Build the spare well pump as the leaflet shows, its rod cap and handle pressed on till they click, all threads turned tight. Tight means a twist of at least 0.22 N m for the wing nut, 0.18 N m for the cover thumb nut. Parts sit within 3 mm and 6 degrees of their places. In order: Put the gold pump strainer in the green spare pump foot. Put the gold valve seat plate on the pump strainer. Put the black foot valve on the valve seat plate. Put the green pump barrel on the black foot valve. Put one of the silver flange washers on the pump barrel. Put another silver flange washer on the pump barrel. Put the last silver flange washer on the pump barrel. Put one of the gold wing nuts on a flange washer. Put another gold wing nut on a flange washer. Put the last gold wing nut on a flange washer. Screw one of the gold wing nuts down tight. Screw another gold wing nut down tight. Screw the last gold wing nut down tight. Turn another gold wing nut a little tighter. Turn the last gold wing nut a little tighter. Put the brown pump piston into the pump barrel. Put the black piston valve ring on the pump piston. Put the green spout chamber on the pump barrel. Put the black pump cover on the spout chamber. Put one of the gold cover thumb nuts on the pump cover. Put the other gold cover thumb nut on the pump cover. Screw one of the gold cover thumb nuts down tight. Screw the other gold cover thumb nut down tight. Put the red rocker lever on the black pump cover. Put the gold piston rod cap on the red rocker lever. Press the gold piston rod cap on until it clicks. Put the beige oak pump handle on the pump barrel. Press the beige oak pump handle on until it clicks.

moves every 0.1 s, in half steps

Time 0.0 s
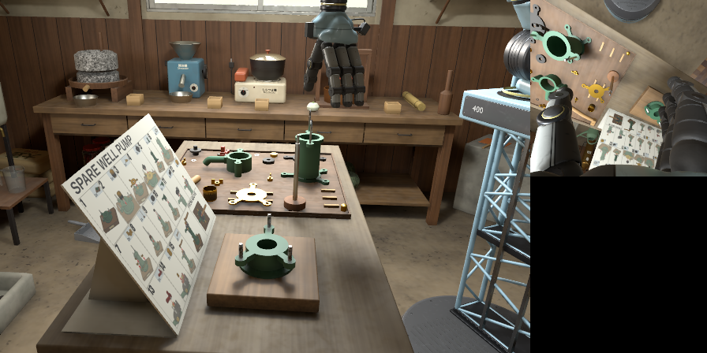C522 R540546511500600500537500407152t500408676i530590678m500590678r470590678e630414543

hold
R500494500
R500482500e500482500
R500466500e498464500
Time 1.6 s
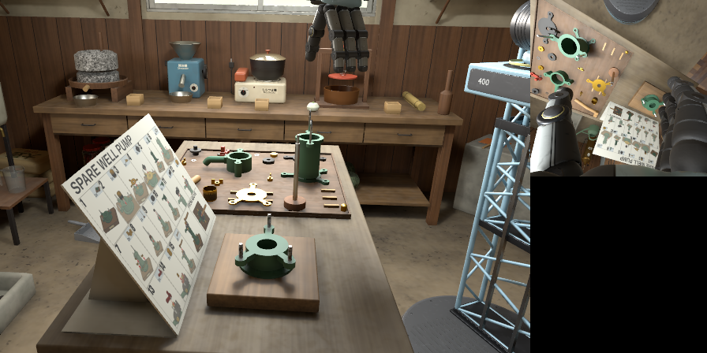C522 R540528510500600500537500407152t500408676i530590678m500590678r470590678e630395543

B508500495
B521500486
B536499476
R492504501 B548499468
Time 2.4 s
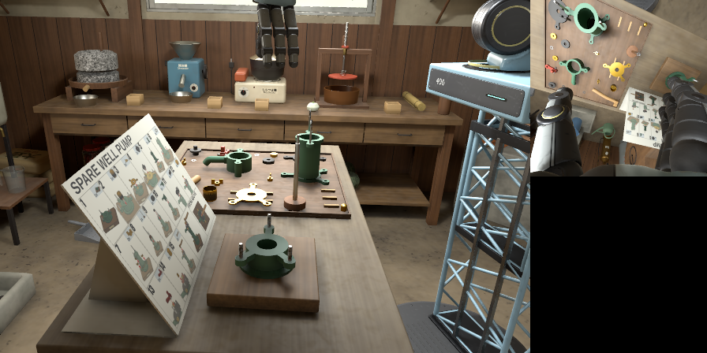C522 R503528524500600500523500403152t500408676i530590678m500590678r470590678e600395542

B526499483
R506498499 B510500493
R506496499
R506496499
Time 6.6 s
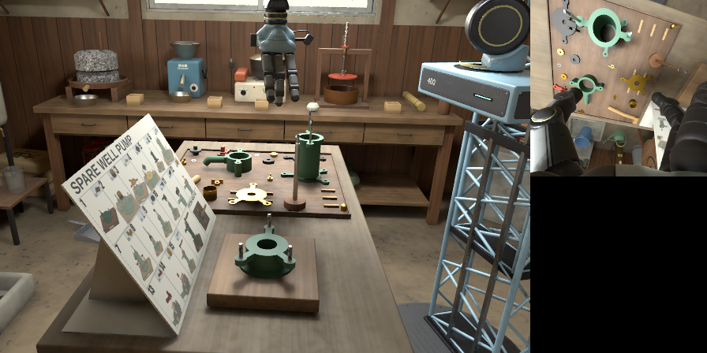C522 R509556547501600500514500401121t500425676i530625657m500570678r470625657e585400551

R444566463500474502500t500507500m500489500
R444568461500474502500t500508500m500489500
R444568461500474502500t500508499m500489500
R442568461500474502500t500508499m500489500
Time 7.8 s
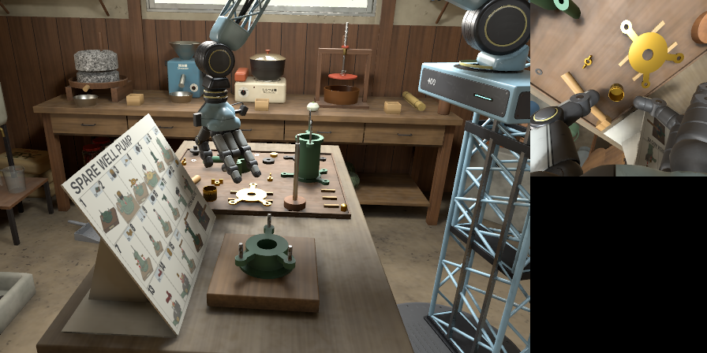C522 R471602523501600500565500424053t500458668i530625657m500534661r470625657e539442547

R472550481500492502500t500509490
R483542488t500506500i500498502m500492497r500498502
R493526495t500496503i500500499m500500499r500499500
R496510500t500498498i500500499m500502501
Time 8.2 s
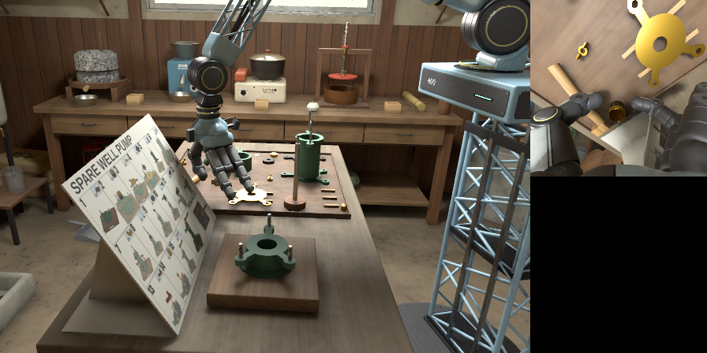C522 R468610520500600500567500426045t500463663i530622659m500531659r470622660e534450545

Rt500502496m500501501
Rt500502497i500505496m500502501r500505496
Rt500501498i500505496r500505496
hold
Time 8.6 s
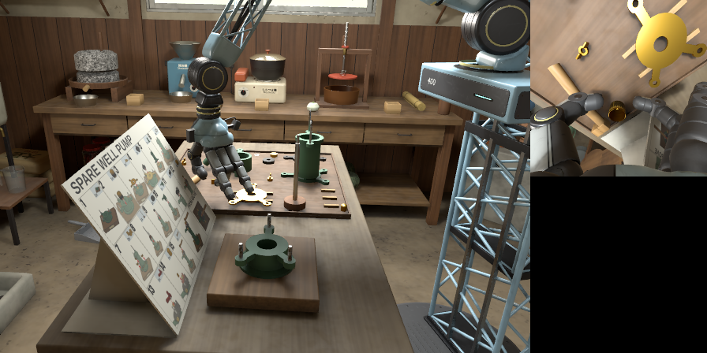C522 R468610520500600500567500426045t500464659i530623658m500533660r470623659e534450545

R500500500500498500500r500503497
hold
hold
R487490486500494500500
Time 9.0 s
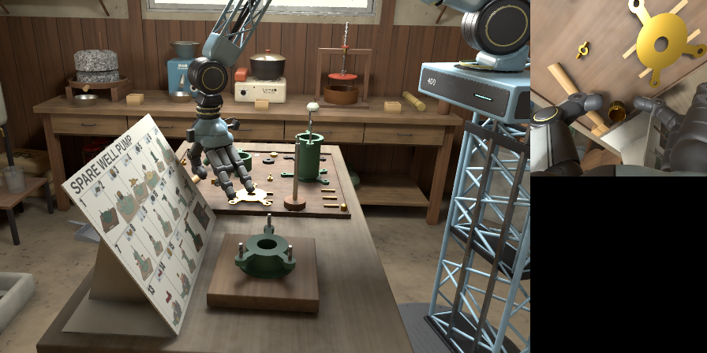C522 R467610520500600500568500427046t500464658i530625657m500533660r470625657e534451545

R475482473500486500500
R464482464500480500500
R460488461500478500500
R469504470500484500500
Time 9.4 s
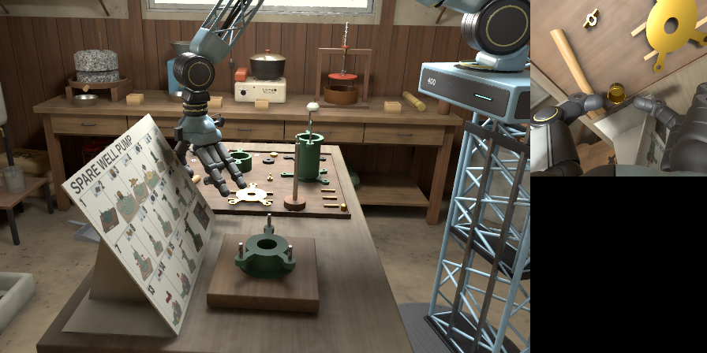C522 R460607514500600500577500436046t500464658i530625657m500533660r470625657e532453544

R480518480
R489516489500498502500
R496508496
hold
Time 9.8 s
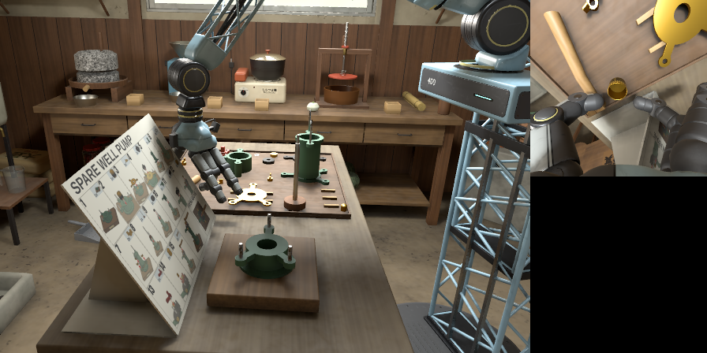C522 R458610510500600500579500439046t500464658i530625657m500533660r470625657e530457542

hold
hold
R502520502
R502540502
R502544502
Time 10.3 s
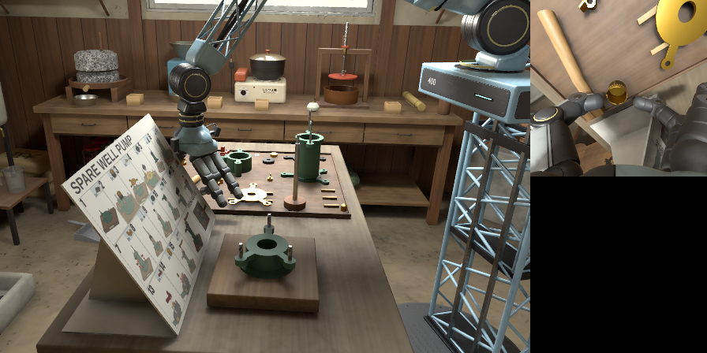C522 R458614511500600500579500439046t500464658i530625657m500533660r470625657e529460542

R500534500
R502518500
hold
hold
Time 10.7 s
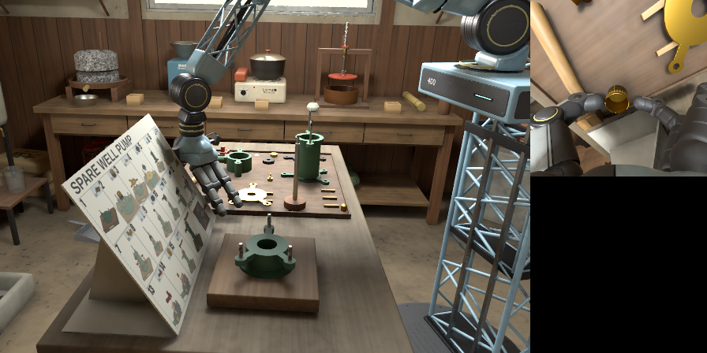C522 R458619511499600500579501439046t500464658i530625657m500533660r470625657e528463541

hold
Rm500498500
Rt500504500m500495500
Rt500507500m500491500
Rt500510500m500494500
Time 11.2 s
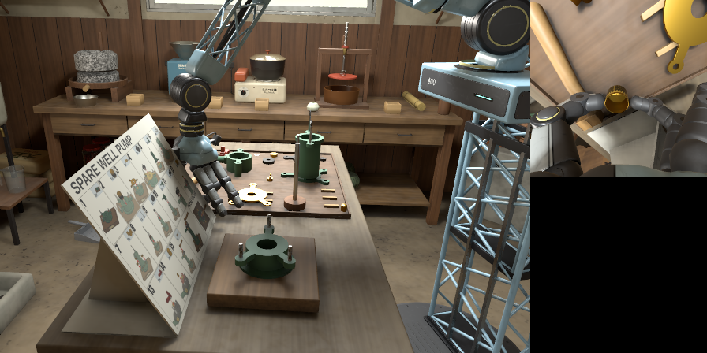C522 R458619511499600500579501439035t500468658i530625657m500527660r470625657e528463541

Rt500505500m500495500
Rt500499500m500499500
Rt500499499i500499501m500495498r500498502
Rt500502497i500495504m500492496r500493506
